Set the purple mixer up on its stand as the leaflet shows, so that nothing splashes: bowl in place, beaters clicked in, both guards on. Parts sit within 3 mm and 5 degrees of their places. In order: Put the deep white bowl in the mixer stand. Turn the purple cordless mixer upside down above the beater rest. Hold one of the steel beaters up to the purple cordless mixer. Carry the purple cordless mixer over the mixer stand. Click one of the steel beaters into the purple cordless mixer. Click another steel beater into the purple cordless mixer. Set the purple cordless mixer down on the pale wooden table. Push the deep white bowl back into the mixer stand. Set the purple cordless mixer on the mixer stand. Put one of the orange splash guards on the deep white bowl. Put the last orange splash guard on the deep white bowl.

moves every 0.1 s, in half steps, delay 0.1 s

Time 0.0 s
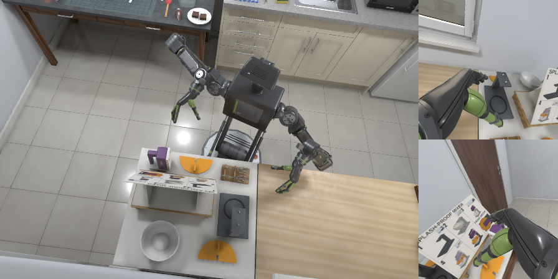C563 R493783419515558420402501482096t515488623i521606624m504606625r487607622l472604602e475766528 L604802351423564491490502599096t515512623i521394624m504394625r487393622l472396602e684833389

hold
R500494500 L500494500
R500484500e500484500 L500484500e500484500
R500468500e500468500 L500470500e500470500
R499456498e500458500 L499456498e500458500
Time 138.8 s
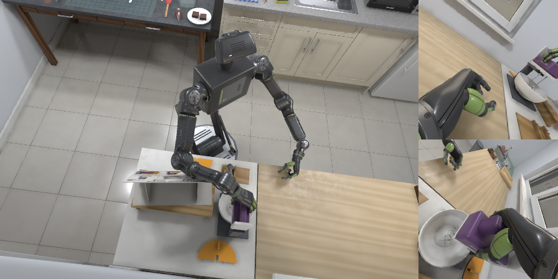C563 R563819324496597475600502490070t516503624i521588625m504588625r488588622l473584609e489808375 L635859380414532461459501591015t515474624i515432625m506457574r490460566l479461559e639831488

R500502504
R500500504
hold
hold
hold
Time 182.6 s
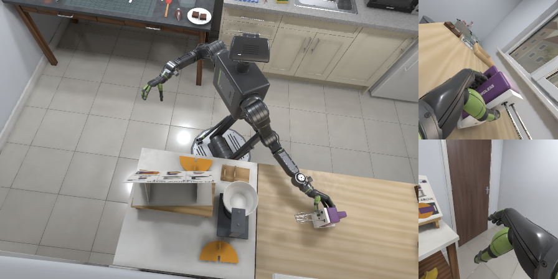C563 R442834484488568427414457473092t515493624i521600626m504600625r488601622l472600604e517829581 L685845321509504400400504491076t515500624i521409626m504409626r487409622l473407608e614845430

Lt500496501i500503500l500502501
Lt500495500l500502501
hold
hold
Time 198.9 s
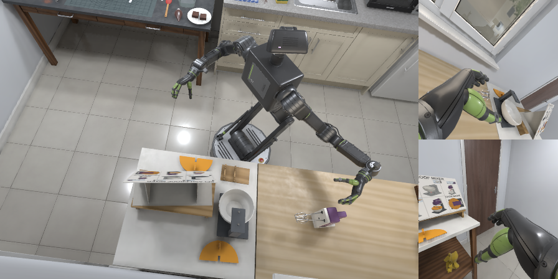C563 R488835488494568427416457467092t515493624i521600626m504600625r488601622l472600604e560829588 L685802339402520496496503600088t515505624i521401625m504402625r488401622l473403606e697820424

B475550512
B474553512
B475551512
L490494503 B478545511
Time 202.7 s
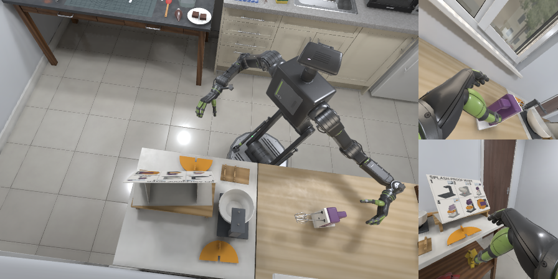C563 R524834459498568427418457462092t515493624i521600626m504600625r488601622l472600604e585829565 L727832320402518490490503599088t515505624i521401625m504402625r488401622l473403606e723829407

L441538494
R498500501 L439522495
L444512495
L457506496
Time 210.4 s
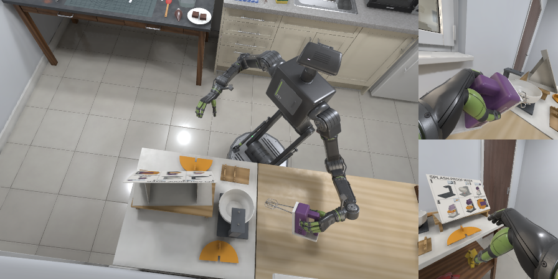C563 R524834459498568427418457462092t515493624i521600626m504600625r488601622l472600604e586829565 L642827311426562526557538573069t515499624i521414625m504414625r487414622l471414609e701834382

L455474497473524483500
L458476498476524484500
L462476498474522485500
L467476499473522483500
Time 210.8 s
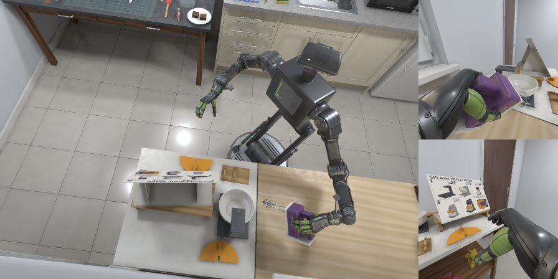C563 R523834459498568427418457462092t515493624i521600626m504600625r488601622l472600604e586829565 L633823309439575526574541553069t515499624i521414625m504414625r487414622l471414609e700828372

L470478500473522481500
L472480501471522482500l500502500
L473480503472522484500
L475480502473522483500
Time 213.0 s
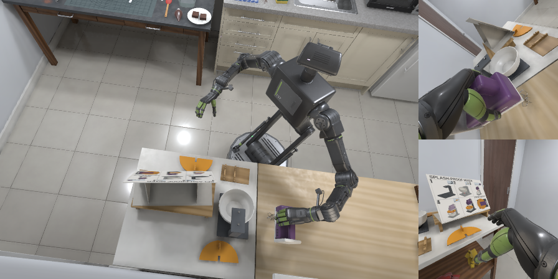C563 R523834459498568427418457462092t515493624i521600626m504600625r488601622l472600604e586829565 L618822309486598487598512487069t516499624i522414625m505414625r488414622l472415609e697808355

L499494509496500502500
L500496515492500501500
L501498519490500502500
L501500517492500501500
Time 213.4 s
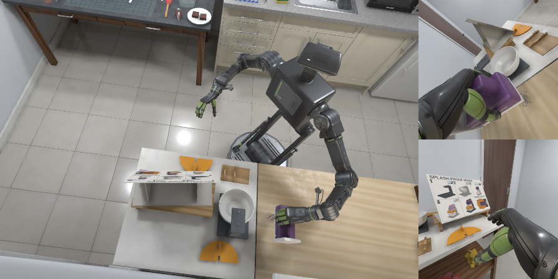C563 R523834459498568427418457462092t515493624i521600626m504600625r488601622l472600604e586829565 L618822310485598483598512487069t516499624i522414625m505414625r488414622l472415609e698810357

L502502514494500500500
L500502511
L499502507
L500498504498500501500
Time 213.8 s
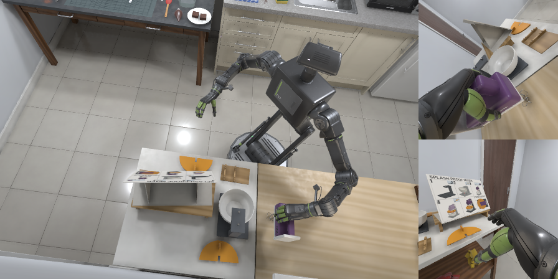C563 R523834459498568427418457462092t515493624i521600626m504600625r488601622l472600604e586829565 L618824312485597480598512486069t516499624i522414625m505414625r488414622l472415609e699811359

L500498504
Lt499447488l501503500
hold
hold
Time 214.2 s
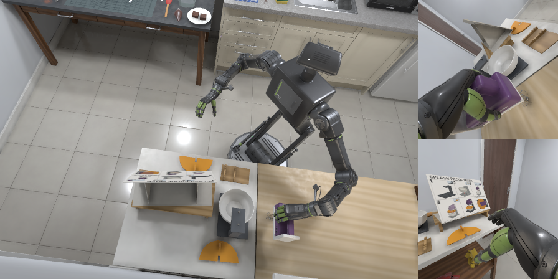C563 R523834459498568427418457462092t515493624i521600626m504600625r488601622l472600604e586829565 L617824312485597480598513486069t515499624i522414625m505414625r488414622l473416609e699812359

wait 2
L499496503
L496496502
L494496500
L491496499l500504501
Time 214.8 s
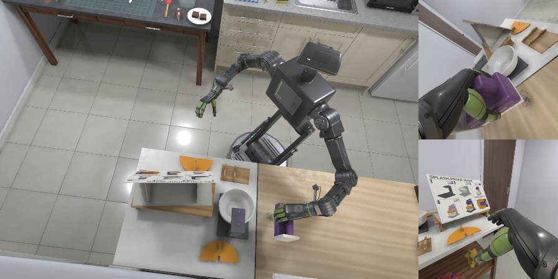C563 R523834459498568427418457462092t515493624i521600626m504600625r488601622l472600604e586829565 L617824312485597481598512486069t515499624i522414625m505414625r488414622l473416609e699811358

L491494499
L491494499
L493494499496500502500
L494494500l500502500
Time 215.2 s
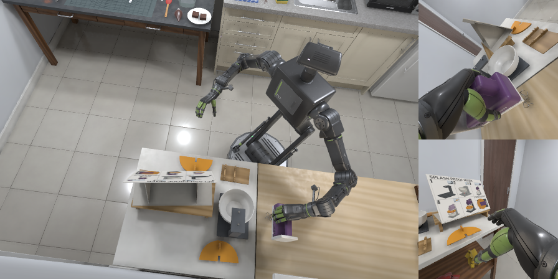C563 R523834459498568427418457462092t515493624i521600626m504600625r488601622l472600604e586829565 L615824312486597480598512486069t515499624i522414625m505414625r488414622l472416609e697811357

hold
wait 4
L499492503
L499490503498500501500t501447488l501503500
L496486502499500498500
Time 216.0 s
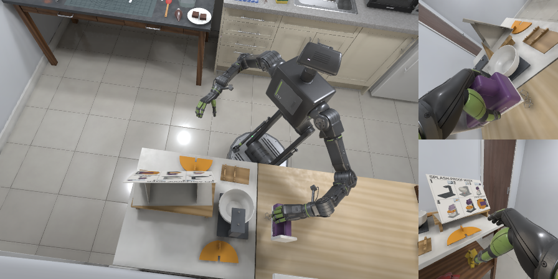C563 R523834459498568427418457462092t515493624i521600626m504600625r488601622l472600604e586829565 L615824312485597480598512486069t515499624i522414625m505414625r488414622l472416609e697811357

L491484504498500496500
L485484506498500494500
L482488508496500491500
L478490509495500489500
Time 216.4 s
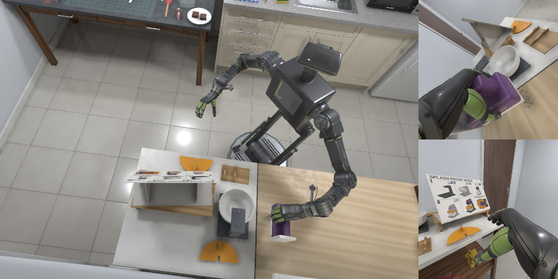C563 R523834459498568427418457462092t515493624i521600626m504600625r488601622l472600604e586829565 L612823312489597480599508486069t516499624i522414625m505414625r488414622l473417609e694808354

L476492510495500489500
L478494509495500489500e476484484
L478494509495500489500e474486485
L478494509495502489500e470490486
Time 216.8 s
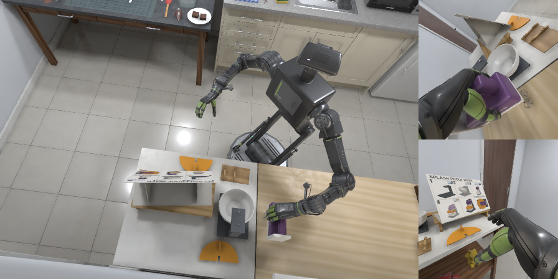C563 R523834459498568427418457462092t515493624i521600626m504600625r488601622l472600604e586829565 L608823313498598478599499486069t516499624i522414625m505414626r488414622l473417609e689805351

L480494508495500489500
L483496507497500493500
L490500506496500495500
L496502506
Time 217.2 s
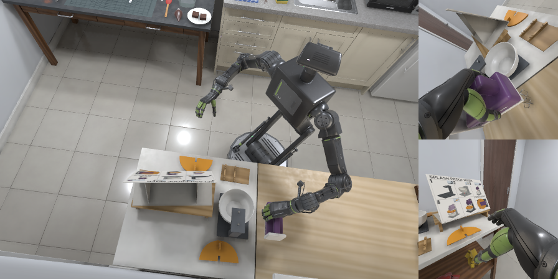C563 R523834459498568427418457462092t515493624i521600626m504600625r488601622l472600604e586829565 L604824313505597477599492486069t516498624i522414625m505414626r488414622l473417609e684805350

L500502506
L502500506496500502500
L502502504
hold
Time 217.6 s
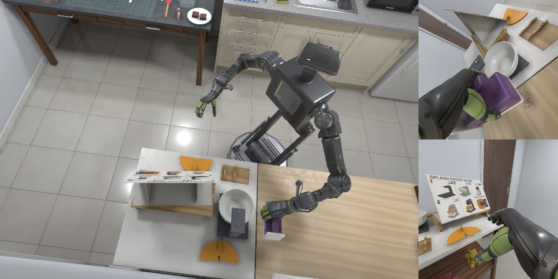C563 R523834459498568427418457462092t515493624i521600626m504600625r488601622l472600604e586829565 L604825314505597475599491487069t515499624i522414625m505414625r488414622l473417609e685805350

hold
hold
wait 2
L503502503
L506500504
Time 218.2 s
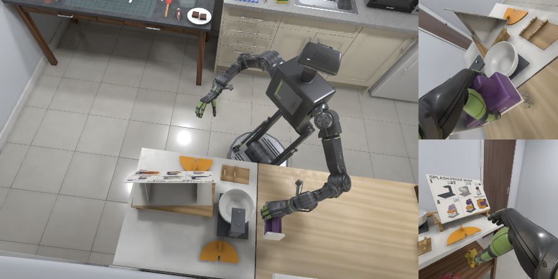C563 R523834459498568427418457462092t515493624i521600626m504600625r488601622l472600604e585829565 L604825314505597475599491487069t515499624i522414625m505414625r488414622l473417609e685805350

L510500504
L513500505
L513500505500500500500
L513500505
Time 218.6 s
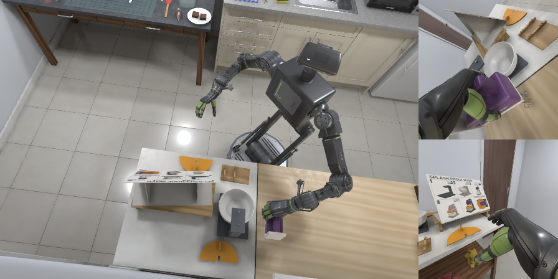C563 R523834459498568427418457462092t515493624i521600626m504600625r488601622l472600604e585829565 L606825315504597475599492487069t516498624i522414625m505414625r488414622l472417609e687805351

L513500505
L512498504
L510498502
L508498503
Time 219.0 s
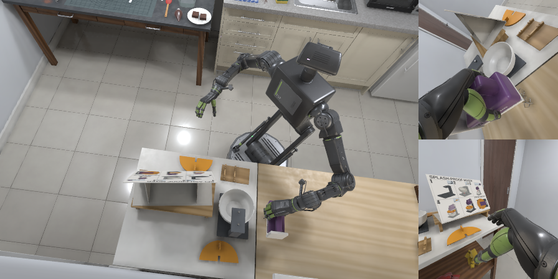C563 R523834459498568427418457462092t515493624i521600626m504600625r488601622l472600604e585829565 L608825315504597476599492487069t516498624i522414625m505414625r488414622l472417609e690804351

hold
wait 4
L504498500
L506498498
L505498496
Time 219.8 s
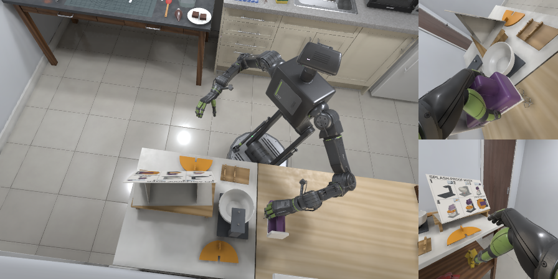C563 R523834459498568427418457462092t515493624i521600626m504600625r488601622l472600604e585829565 L608825315504597476599492486069t516498624i522414625m505414625r488414622l472417609e691804351

L506498498
hold
L503498501
hold
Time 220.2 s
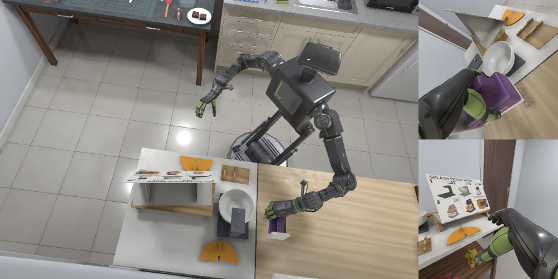C563 R523834459498568427418457462092t515493624i521600626m504600625r488601622l472600604e585829565 L609825314504597476599492486069t516498624i522414625m505414625r488414622l472417609e691804351

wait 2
L501500502
L503498501500500500500
L503488503
L502472506500504500500
L500448515501510502500
L500430526502518504500
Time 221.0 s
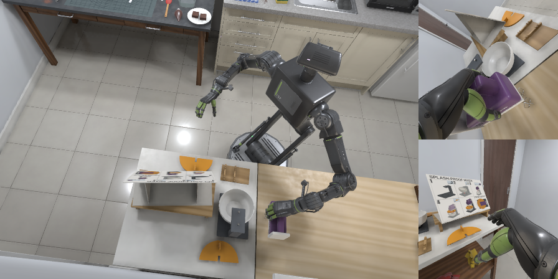C563 R523834459498568427418457462092t515493624i521600626m504600625r488601622l472600604e585829565 L609822315503597478598493484069t516498624i522414625m505414626r488414622l473417609e690802350

L496422538505524507500
L490422543509524507500
L476426542511518511500
L466430538512510512500
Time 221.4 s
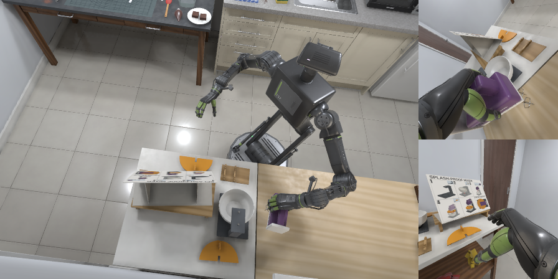C563 R523834459498568427418457462092t515493624i521600626m504600625r488601622l472600604e586829565 L607808323496599484595499468069t516498624i522414625m505414626r488414622l473417609e685799348

L454436534512500512500
L443440530512490512500
L433448526510482513500
L426458520507478512500
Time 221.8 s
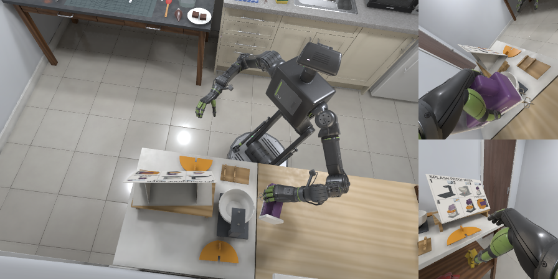C563 R523834459498568427418457462092t515493624i521600626m504600625r488601622l472600604e586829565 L596796329487599493595511471069t516498624i522414625m505414626r488414622l473417609e673798346

L423472513503478507500
L422486506497480503500
L424502499491484499500
L428516493487490495500
